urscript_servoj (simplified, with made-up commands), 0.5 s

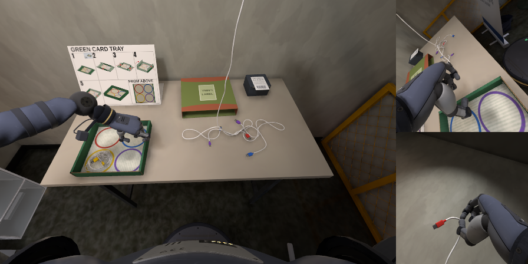R joints 120 42 -63 98 52 -44 53, 536 -83 1647, 81 50 -31, 26 16 95, 0, tips 17 40 107, 19 53 108, 7 45 65, -10 42 57, -21 41 52. L joints 71 62 -92 97 115 -54 -68, 468 241 919, 0 0 -100, -3 100 0, 30, tips 16 -16 107, 16 -78 108, 6 -43 74, -10 -40 66, -21 -39 59. Torso joints 763. Base. Head 0 54. Camera 123 0 1465, 58 0 -81, 0 -100 0
right: servoj([2.0999, 0.7273, -1.0926, 1.7137, 0.9111, -0.7597, 0.9163])
right: rq_move(255)
right: set_thumb([0.017, 0.040, 0.107])
right: set_index([0.019, 0.053, 0.108])
right: set_middle([0.007, 0.045, 0.065])
right: set_ring([-0.010, 0.042, 0.057])
right: set_little([-0.021, 0.041, 0.052])
left: servoj([1.2455, 1.0879, -1.6040, 1.6994, 2.0004, -0.9373, -1.1915])
left: rq_move(175)
left: set_thumb([0.016, -0.016, 0.107])
left: set_index([0.016, -0.078, 0.108])
left: set_middle([0.006, -0.043, 0.074])
left: set_ring([-0.010, -0.040, 0.066])
left: set_little([-0.021, -0.039, 0.059])
set_torso([0.763])
set_base([0.000, 0.000, 0.0000])
set_head([0.0001, 0.9484])

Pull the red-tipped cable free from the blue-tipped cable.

right: servoj([2.2204, 0.6122, -1.1001, 1.5112, 0.8587, -0.7925, 0.8760])
right: set_thumb([0.018, 0.045, 0.104])
right: set_index([0.019, 0.048, 0.106])
right: set_middle([0.007, 0.044, 0.065])
right: set_ring([-0.011, 0.042, 0.058])
left: servoj([1.2460, 1.0884, -1.6041, 1.7005, 1.9999, -0.9372, -1.1906])
left: rq_move(176)
left: set_middle([0.006, -0.043, 0.075])
left: set_ring([-0.010, -0.041, 0.065])
set_base([0.000, 0.000, -0.0003])
